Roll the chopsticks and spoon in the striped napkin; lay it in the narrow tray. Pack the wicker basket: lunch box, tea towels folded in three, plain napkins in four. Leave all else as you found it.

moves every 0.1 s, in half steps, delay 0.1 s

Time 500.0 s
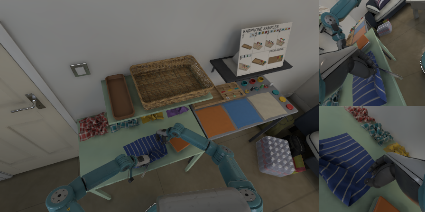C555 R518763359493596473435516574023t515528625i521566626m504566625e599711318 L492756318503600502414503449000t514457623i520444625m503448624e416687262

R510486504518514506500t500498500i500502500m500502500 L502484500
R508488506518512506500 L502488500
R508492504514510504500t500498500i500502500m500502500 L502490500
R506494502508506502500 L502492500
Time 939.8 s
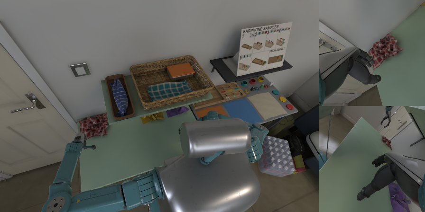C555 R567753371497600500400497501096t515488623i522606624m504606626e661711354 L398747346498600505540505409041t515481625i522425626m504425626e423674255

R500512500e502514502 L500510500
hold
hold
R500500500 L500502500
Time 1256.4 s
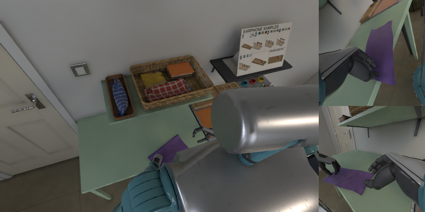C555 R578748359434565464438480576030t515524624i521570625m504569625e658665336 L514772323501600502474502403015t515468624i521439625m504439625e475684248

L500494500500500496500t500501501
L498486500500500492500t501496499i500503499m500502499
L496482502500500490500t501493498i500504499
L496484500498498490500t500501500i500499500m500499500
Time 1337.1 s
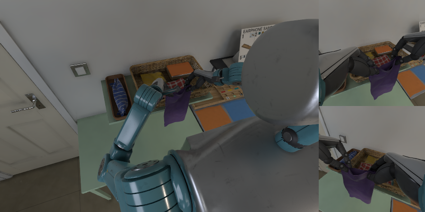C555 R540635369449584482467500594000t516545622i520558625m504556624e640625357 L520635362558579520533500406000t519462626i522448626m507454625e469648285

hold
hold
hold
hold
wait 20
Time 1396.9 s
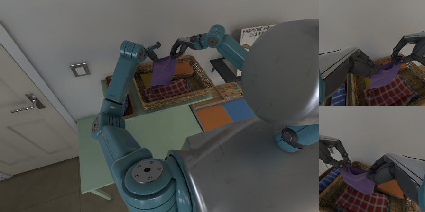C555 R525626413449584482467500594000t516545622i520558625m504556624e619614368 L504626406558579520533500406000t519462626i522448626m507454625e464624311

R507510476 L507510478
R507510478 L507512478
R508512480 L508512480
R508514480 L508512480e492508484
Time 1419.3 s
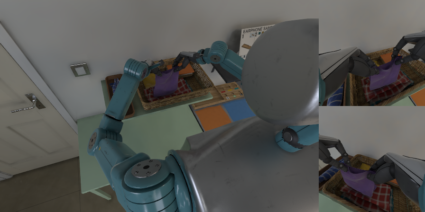C555 R528636403449584482467500594000t516545622i520558625m504556624e626622363 L507636395558579520533500406000t519462626i522448626m507454625e462632302

R493468522 L493470522
R493468522 L491468522
R491468524 L491468524
R491466528 L491466528
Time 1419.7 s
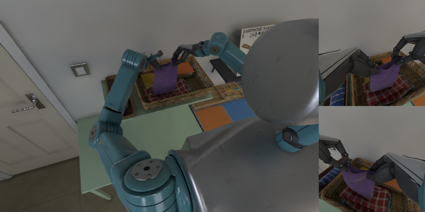C555 R527629407449584482467500594000t516545622i520558625m504556624e622618366 L506629400558579520533500406000t519462626i522448626m507454625e462627307

R489464532 L489464532
R489464534 L487462534
R487464536 L487464536
R487466534 L487468534
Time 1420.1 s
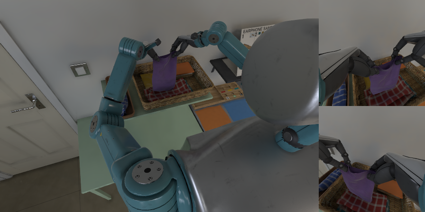C555 R524622414449584482467500594000t516545622i520558625m504556624e617612369 L503622406559579520533500405000t519462626i522448626m507454625e463621313

R489470532 L489472530
R491478526 L491478526
R493482522 L493482524
R494484520 L492484520
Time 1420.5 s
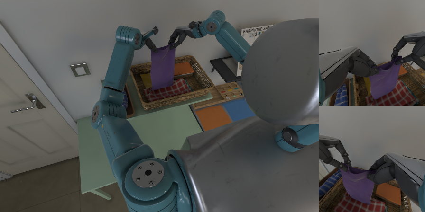C555 R522615420449584482467500594000t516545622i520558625m504556624e611606371 L501616413558579520533499405000t519462626i522448626m507454625e465614318

R494486520 L492486518
R492488518 L494488518
R494490516 L494490516
R496492514 L494494512
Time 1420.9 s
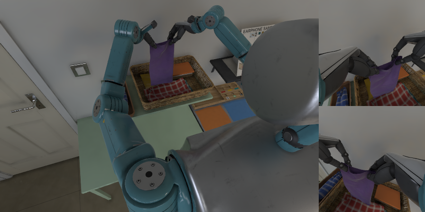C555 R520613424449584482467500594000t516545622i520558625m504556624e608603371 L499613417558579520533500405000t519462626i522448626m507454625e467610321

R496496510 L496496510
hold
hold
hold
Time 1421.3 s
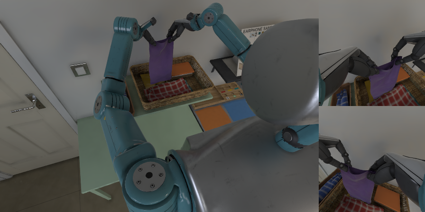C555 R520611427449584482467500594000t516545622i520558625m504556624e606601372 L499612419558579520533500405000t519462626i522448626m507454625e468608323

hold
hold
R500500502
hold
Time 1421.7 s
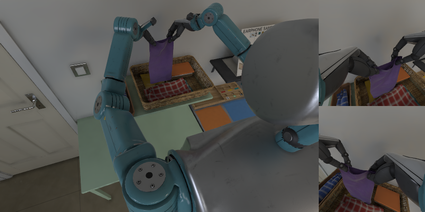C555 R520611427449584482467500594000t516545622i520558625m504556624e606601372 L499612419558579520533500406000t519462626i522448626m507454625e468608323

hold
R500506502 L498506504
R498512506 L496512506
R498516506 L498516506
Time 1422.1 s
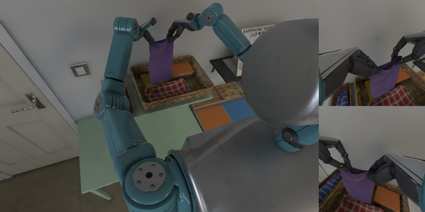C555 R520612427449584482467500594000t516545622i520558625m504556624e606601372 L499612420558579520533500406000t519462626i522448626m507454625e468608323

R498516504e504502500 L498516504
R500514502 L500514502
R502512500 L500514500
R502514498 L502514498
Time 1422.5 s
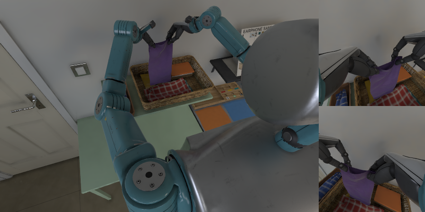C555 R519615428449584482467500594000t516545622i520558625m504556624e606602372 L498615421558579520533500406000t519462626i522448626m507454625e468610323

R502516496 L502514494
R502514490 L502514490
R504512486 L504514488
R506512484 L506514484
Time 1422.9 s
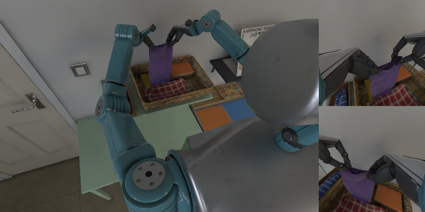C555 R520618427449584482467500594000t516545622i520558625m504556624e607604371 L499618420558579520533500406000t519462626i522448626m507454625e468612321

R508514484 L506512482
R508512482 L506510482
R508510480 L508510480
R507508478 L507510476
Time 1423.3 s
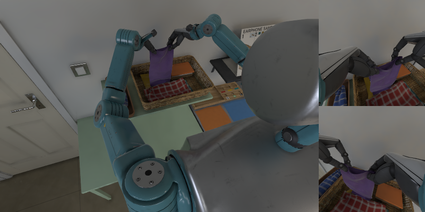C555 R521621423449584482467500594000t516545622i520558625m504556624e611607370 L500621416558579520533500406000t519462626i522448626m507454625e467616319

R509508474 L509510474
R509510472 L509508474
R509510474 L509510474e488514482
R509510474 L509510474
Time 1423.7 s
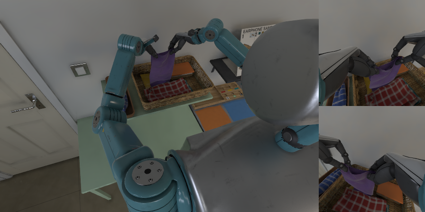C555 R523623418449584482467500594000t516545622i520558625m504556624e615611369 L502623411558579520533500406000t519462626i522448626m507454625e465620315

R509508474 L509510474
R509510476 L507510474
R509510476 L509510476
R509512476 L509510476
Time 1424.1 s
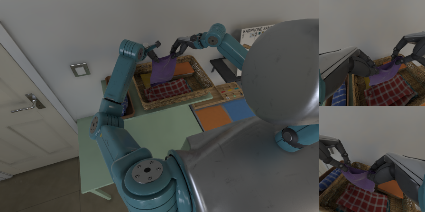C555 R525625412449584482467500594000t516545622i520558625m504556624e619614368 L504625405558579520533500406000t519462626i522448626m507454625e463623311

R509512478 L507512476
R504506486 L504508486
R502502494
L500500500
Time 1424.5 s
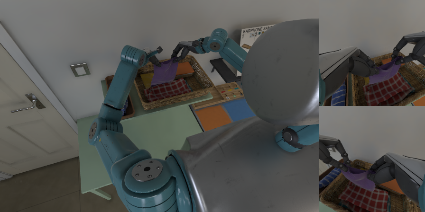C555 R526627408449584482467500594000t516545622i520558625m504556624e621616367 L505627401558579520533500406000t519462626i522448626m507454625e462626308

hold
hold
hold
hold
hold
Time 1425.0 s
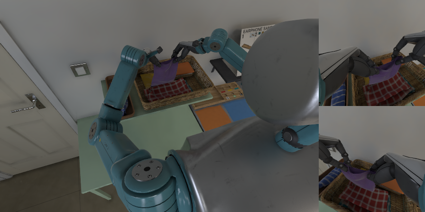C555 R526627408449584482467500594000t516545622i520558625m504556624e622616367 L505627400558579520533500406000t519462626i522448626m507454625e462626308

R502504494 L502504494
R504508488 L504508488
R506512486 L506512484
R506514486 L506514486
R504516488 L504514488
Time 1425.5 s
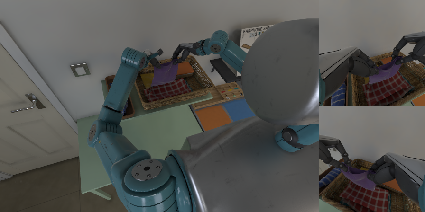C555 R527628406449584482467500594000t516545622i520558625m504556624e623618366 L506629398558579520533500406000t519462626i522448626m507454625e462628307

R504516490 L504516490
R504516490 L504518490
R504518490 L502518490
R504520492 L502520492
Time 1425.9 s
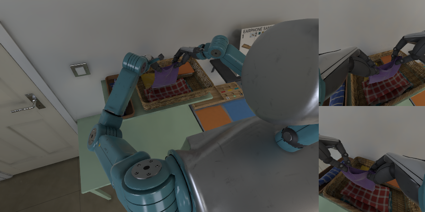C555 R528632403449584482467500594000t516545622i520558625m504556624e625620364 L507632396558579520533500406000t519462626i522448626m507454625e462630304

R502524494 L504522494
R502526494e510506494 L502524494
R502524496 L502524494
R502514498 L502516496
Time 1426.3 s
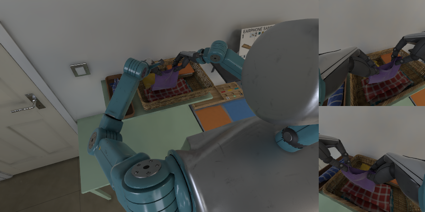C555 R528637402449584482467500594000t516545622i520558625m504556624e626622363 L507637395558579520533500406000t519462626i522448626m507454625e462633301

hold
R500500500
hold
hold
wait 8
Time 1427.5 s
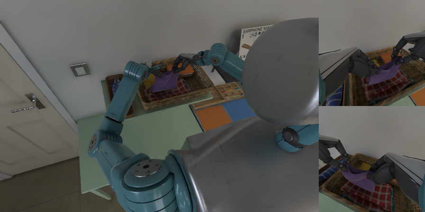C555 R529638402449584482467500594000t516545622i520558625m504556624e627623362 L508639394558579520533500406000t519462626i522448626m507454625e462633300

hold
hold
hold
hold
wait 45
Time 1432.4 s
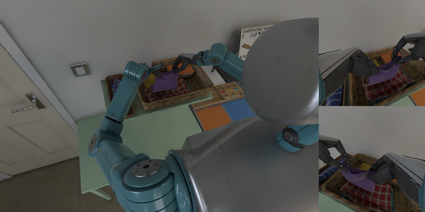C555 R529638402449584482467500594000t516545622i520558625m504556624e627622362 L508639394558579520533500406000t519462626i522448626m507453625e462633300

hold
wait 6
R502510498 L500510500
R502520496 L502520498
R502526496 L502526496
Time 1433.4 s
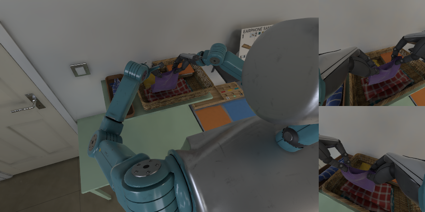C555 R529639401449584482467500594000t516545622i520558625m504556624e627623362 L508639394558579520533500406000t519462626i522448626m507453625e462634300

R502526498 L502526498
R502528500 L500526498
R502526502 L500526500
R500526504498500500500 L500526504498500500500
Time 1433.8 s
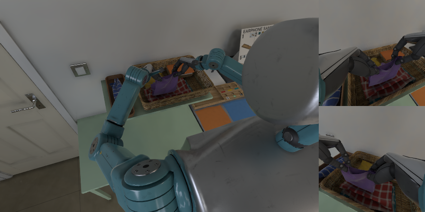C555 R529645401449584482467500594000t516545622i520558625m504556624e628625360 L508645393558579520533500406000t519462626i522448626m507453625e463636298

R498528506496500500500 L498528506496500500500
R496528512496500498500 L496528512496500498500
R494528516496500498500 L494528516496500498500
R494528518496500498500 L494528518496500498500
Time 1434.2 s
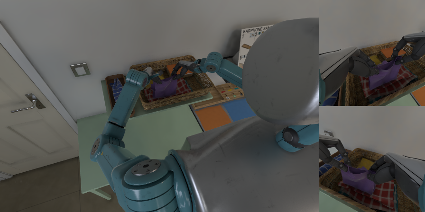C555 R529651402449584480467502594000t516545622i520558625m504556624e627627359 L508651395559579518533498406000t519462626i522448626m507453625e464637298

R494528518496500498500 L494528518496500498500
R494526520496500500500 L494528520496498498500
R493528522496500498500 L493528522496500500500
R493530524496500498500 L493528522496500500500
